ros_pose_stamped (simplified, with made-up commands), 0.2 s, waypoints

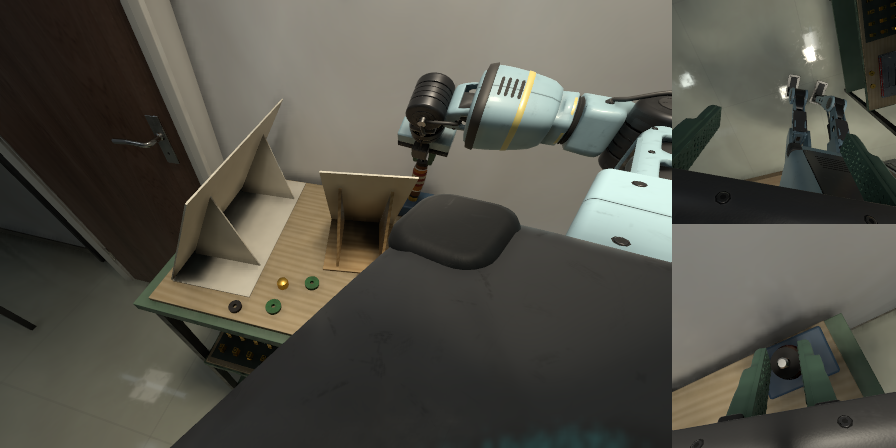R 374 -638 183, 16 -51 -84, -96 -29 -1, 26. L 260 240 388, 0 0 -100, 0 -100 0, 110. Base. Head -46 46. Camera 115 -58 556, 49 -50 -71, -72 -70 0
right_pose: {position: {x: 0.3741, y: -0.6375, z: 0.1833}, orientation: {x: 0.770, y: -0.574, z: 0.225, w: 0.164}}
right_gripper: {position: 0.0260}
left_pose: {position: {x: 0.2599, y: 0.2396, z: 0.3884}, orientation: {x: -1.000, y: 0.000, z: 0.000, w: 0.000}}
left_gripper: {position: 0.1100}
base: {forward: 0.0000, left: 0.0000, turn_left: 0.000}
head: {pan: -0.800, tilt: 0.795}

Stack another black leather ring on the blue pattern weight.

right_pose: {position: {x: 0.3741, y: -0.6375, z: 0.1838}, orientation: {x: 0.770, y: -0.574, z: 0.225, w: 0.164}}
right_gripper: {position: 0.0380}
left_pose: {position: {x: 0.2600, y: 0.2398, z: 0.3884}, orientation: {x: -1.000, y: 0.000, z: 0.000, w: 0.000}}
